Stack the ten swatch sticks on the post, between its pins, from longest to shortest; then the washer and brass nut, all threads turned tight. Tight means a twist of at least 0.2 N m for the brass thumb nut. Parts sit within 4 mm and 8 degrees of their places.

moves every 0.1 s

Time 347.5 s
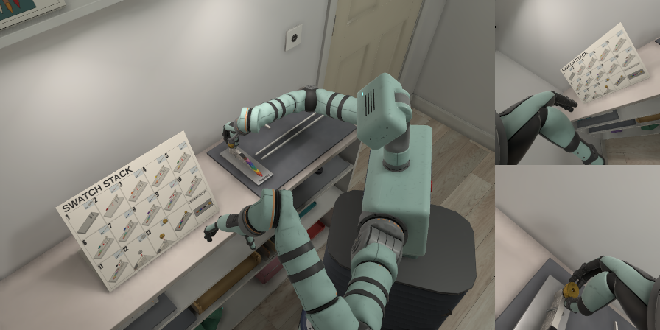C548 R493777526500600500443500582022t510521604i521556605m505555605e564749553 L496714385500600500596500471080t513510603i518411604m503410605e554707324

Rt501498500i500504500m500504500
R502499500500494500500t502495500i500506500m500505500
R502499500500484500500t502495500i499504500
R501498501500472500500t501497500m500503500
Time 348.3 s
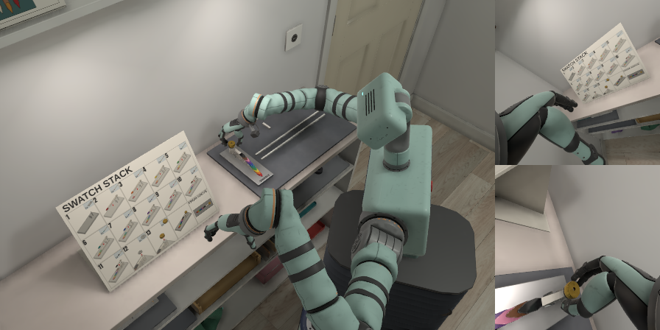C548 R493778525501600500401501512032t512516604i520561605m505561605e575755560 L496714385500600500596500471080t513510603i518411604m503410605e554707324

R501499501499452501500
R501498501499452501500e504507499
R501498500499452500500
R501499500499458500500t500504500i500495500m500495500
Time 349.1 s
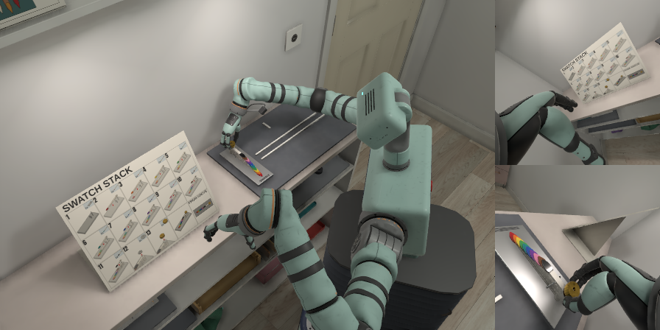C548 R492778526500600499436500423021t513522604i520556606m505556605e574756559 L496714385500600500596500471080t513510603i518411604m503410605e554706324

Rt500503500
Rt501500500i499498499m500499500
R502498500500506500500t501505499i499494499m500496499
R501498500501516500500t501508498i499493499m500494499
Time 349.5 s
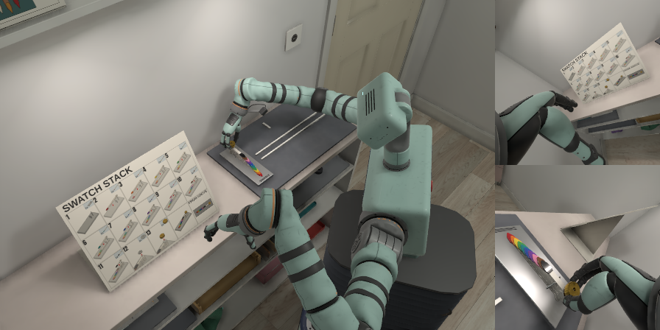C548 R493777526500600500431500428020t513523604i520556606m505556605e574756559 L496714385500600500596500471080t513510603i518411604m503410605e554706324

R501499501501529500500t500507498m500496499e509504506
R502499501500540500500t501508498m500496499
R502499501500545500500t501509498i499494498
R501499501500547501500t502510497i499493498m500495498e499496501
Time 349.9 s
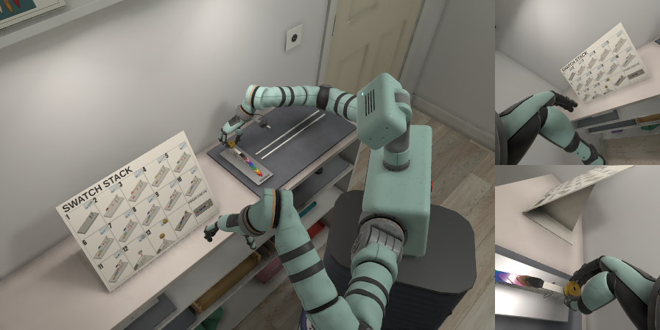C548 R493778526501600500402501481018t512524604i520555606m505555605e578755562 L496714384500600500596500471080t513510603i518411604m503410605e554707324

R501499500500548501500t502511497i499492498
R501498500500547500500
R501498500500547500500
R501499501500548500500t503511497
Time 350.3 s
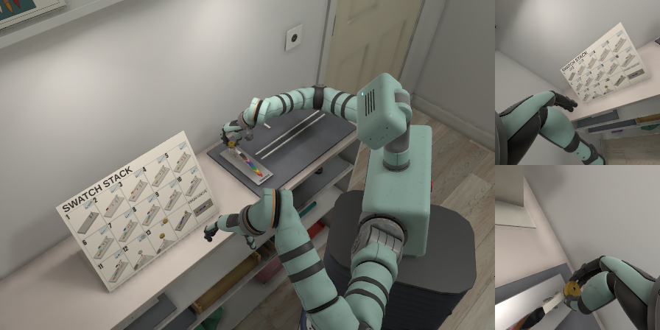C548 R493778525501600500414501551018t512524604i521555606m506554605e572752559 L496714385500600500596500471080t513510603i518411604m503410605e554707324

R501498501500543501500t501506499i499496499m500498499
R501498501501534500500t500501500i500501500m500501500
R501498501501522500500t500499500e485494487
R501498501500509500500i500502500m500502500
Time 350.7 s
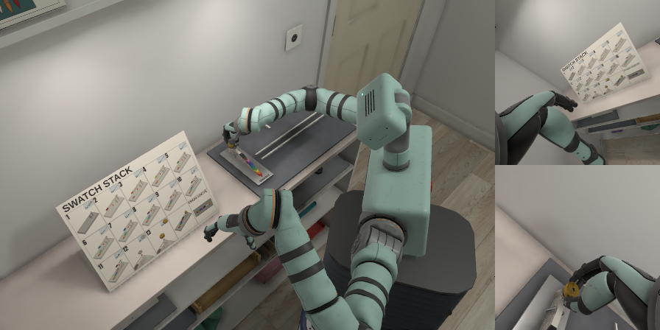C548 R493777526499600501443499582021t511521604i521555606m506555605e564748553 L496714384500600500596500471080t513510603i518411604m503410605e554707324

Rt501499499i500503500m500503500
Rt501499499i500504500m500504500
R501499500500494500500t501496500i500506500m500505501
R501499499500484500500t502495501i499504500
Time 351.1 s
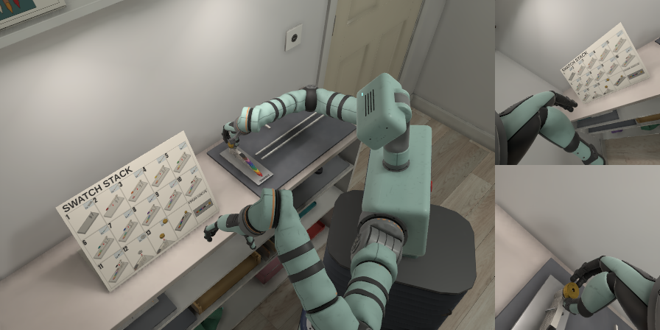C548 R492778526500600500438500578028t512519604i521560606m506560605e564749553 L496714385500600500596500471080t513510603i518411604m503410605e554707324

R502499500500472500500
R502499501500461500500t501499500
R502499501499454500500m500501500
R502498501499452500500
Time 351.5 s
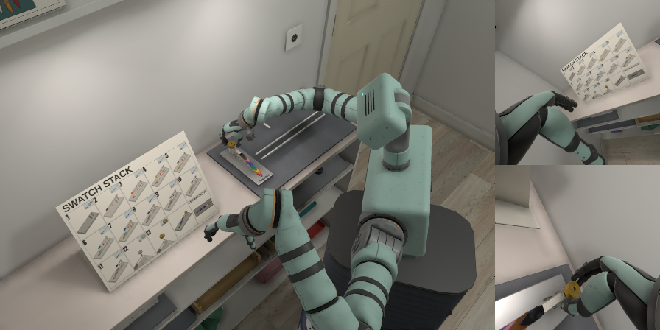C548 R493778526501600500404501529032t513517604i520562606m506561606e573754559 L496714385500600500596500471080t513510603i518411604m503410605e554707324

R501498501500453500500
R501498501499452500500
R501498500499452500500e504507500
R501499500499453501500
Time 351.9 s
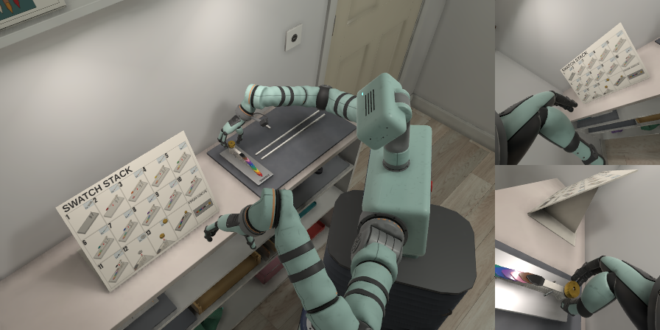C548 R493778526501600501409501458032t513517604i520562606m506562605e578756562 L496714385500600500596500471080t513510603i518411604m503410605e554707324

R501499500499457501500t499505501i500494500m500494500
R500497501499466500500t499510501
R501498500499478500500t500504500i500494500
Rt500506500i500496500m500494500
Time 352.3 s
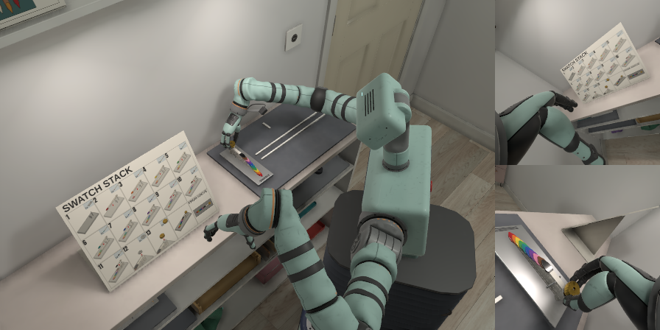C548 R493778526500600500435500424021t512523605i520557606m506556606e574755559 L496714385500600500596500471080t513510603i518411604m503410605e554707324

Rt501503499i500497499m500498499
Rt501509497i499495498m500496498
R502499501501506500500t501514496i499493498m499494497
R502498500500516500500t501513496
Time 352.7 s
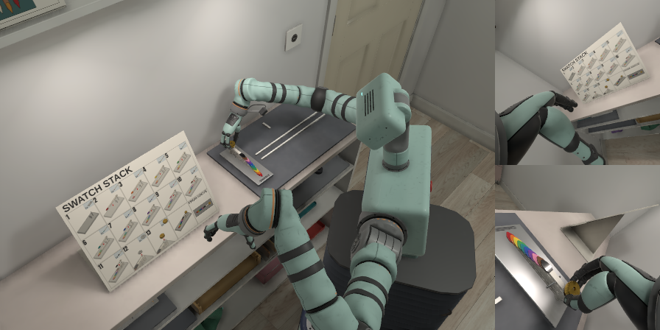C548 R493778526500600500430500428018t512525604i520556605m505555605e574756560 L496714385500600500596500471080t513510603i518411604m503410605e554707324

R502498500500528500500i499492498
R501498500500539500500i499492498m500494498e509501506
R501498500500545500500
R501498500500547500500
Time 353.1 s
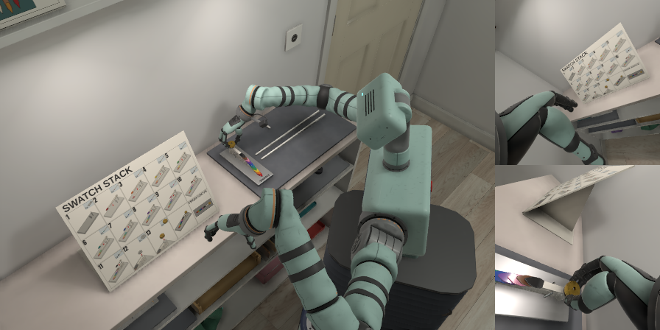C548 R493778526501600500402501480017t511525604i520556605m505555605e578755563 L496714385500600500596500471080t513510603i518411604m503410605e554707324

R501498500500548500500e491496495
R501498500500548501500
R501498500500548501500
R501498500500548500500
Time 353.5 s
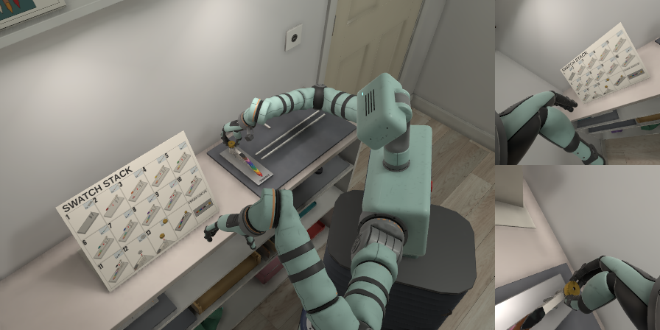C548 R493778526500600499414500551017t512524604i521555605m505554605e573752559 L496714385500600500596500471080t513510603i518411604m503410605e554707324

R501498501500543500500t502507498i499496499m500498499
R501498501501534500500t500501500i500501500m500501500
R501498501501522499500t500499500
R501498501500509499500t500499500i500502500m500502500
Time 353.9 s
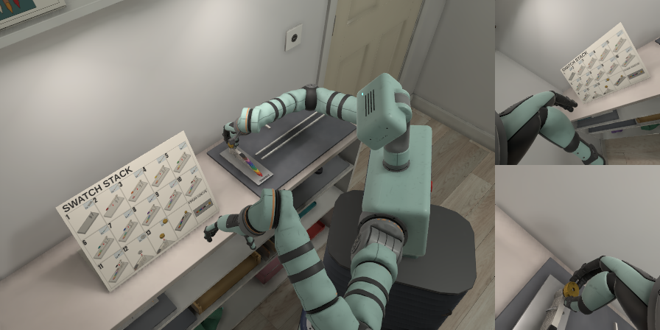C548 R493778526500600500443499582021t511522605i520556605m505555605e564748553 L496714384500600500596500471080t513510603i518411604m503410605e554707324

Rt501499500i500503500m500503500
Rt501499500i500504500m500504500
R501499500500494500500t502496500i500505500m500505500
R501499499500484500500t502495500
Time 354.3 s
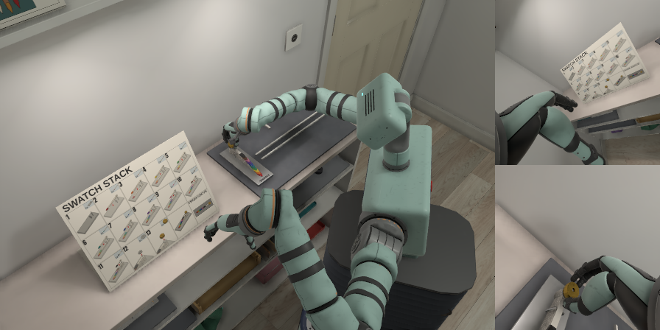C548 R492778526500600500438500578028t512519605i520560605m505559605e564748553 L496714385500600500596500471080t513510603i518411604m503410605e554707324

R502499500500472500500
R502498501499461500500t501499500m500502501
R502498501499454500500
R502499501500452500500m500501500
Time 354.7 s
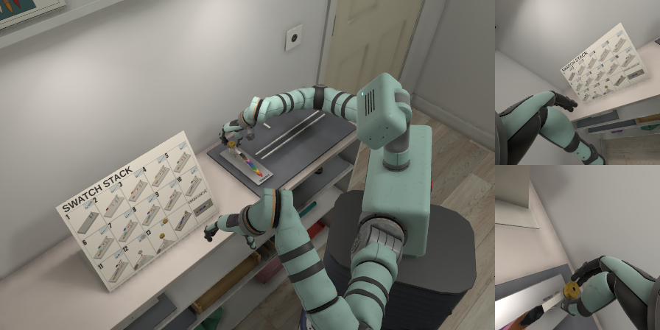C548 R493778526501600500404501529032t513517605i520562605m505562606e573753560 L496714385500600500596500471080t513510603i518411604m503410605e554707324

R501499501500452500500
R501499500499452500500
R501499500499452500500e504508499
R501498501499453500500
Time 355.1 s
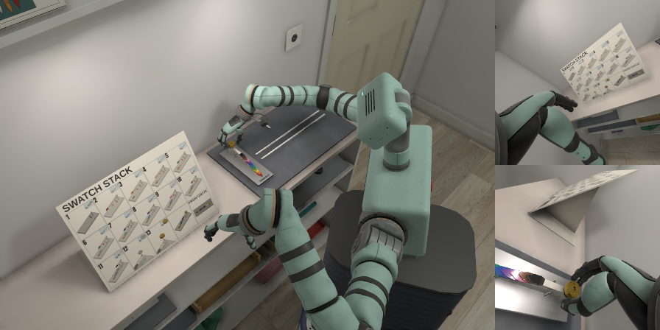C548 R493778526501600501409501458032t513517605i520562605m505562605e578755562 L496714385500600500596500471080t513510603i518411604m503410605e554707324

R501498500498458500500t500506500i500495500m500495500
R501498500499466501500m500490500
R501499500500477501500i500495500m500496500
R501498500500490500500t500505500i500494500m500495500
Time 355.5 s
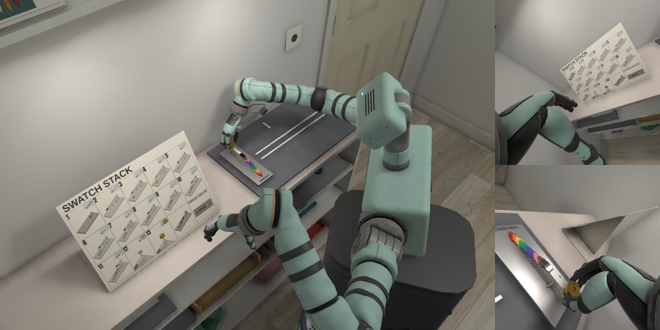C548 R492778526500600500436500423022t513522605i521557606m505556605e574755560 L496714385500600500596500471080t513510603i518411604m503410605e554707324

Rt500504500i499500500m500501500
Rt500503499i499498499m500497499
Rt500507497i499496498m500496498
R501499500500506500500t500508497i499494498m500494498
R501499500500517500500
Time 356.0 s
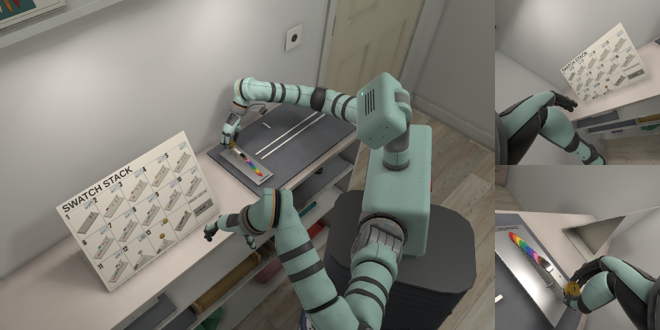C548 R492778526500600500433500426019t513524604i520556605m505555605e574755560 L496714385500600500596500471080t513510603i518411604m503410605e554707324

R502498500500529500500t501508498
R502498500500539500500t502509498e510501507
R502498501500545500500t502510497i499494499m500494498
R501498500500547501500t502511497
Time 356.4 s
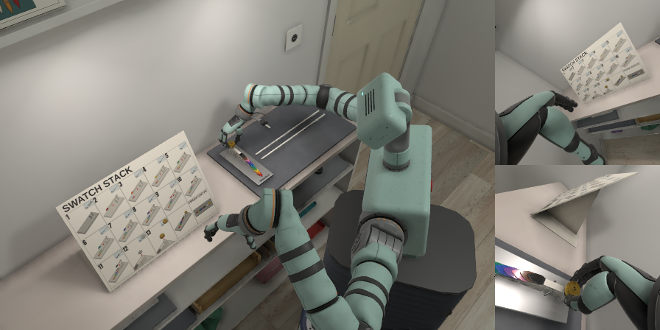C548 R493778526501600500404501472018t512525604i520556605m505555605e578754563 L496714385500600500596500471080t513510603i518411604m503410605e554707324

R501498500500548501500e491496495
R501498500500548500500t502511497
R501498500500548500500
R501498500501547500500
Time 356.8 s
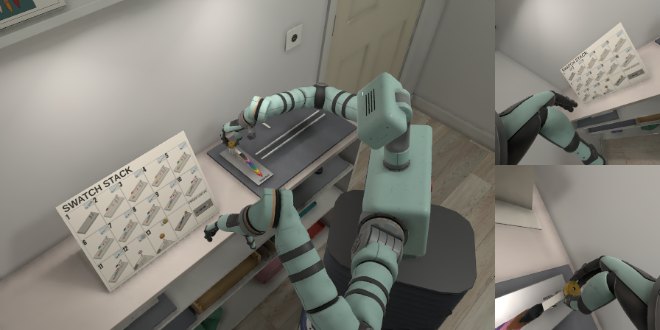C548 R493778526500600499410501543018t512524604i520556605m506554605e572752560 L496714385500600500596500471080t513510603i518411604m503410605e554706324

R501498501501542500500t501506499i500497499m500497499
R501498501501534500500t499500500i500501500m500501500
R501498501501523500500t500499500
Rt500499500i500502500m500502500
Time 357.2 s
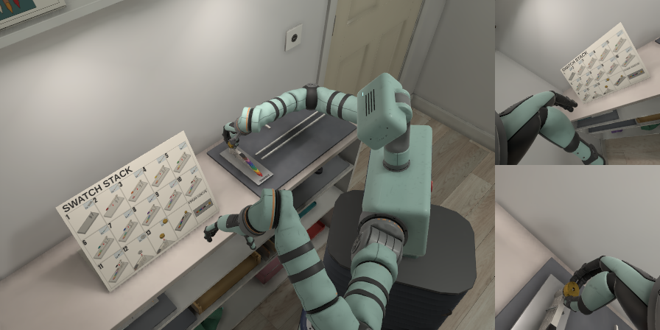C548 R493778526500600500442500582021t511522604i520556605m506555605e564747554 L496714384500600500596500471080t513510603i518411604m503410605e554706324

Rt501499500i500503500m500503500
Rt501498500i500504500m500504500
R501498500500494500500t501497499i500504500m500504500
R501498500500484500500t501497499
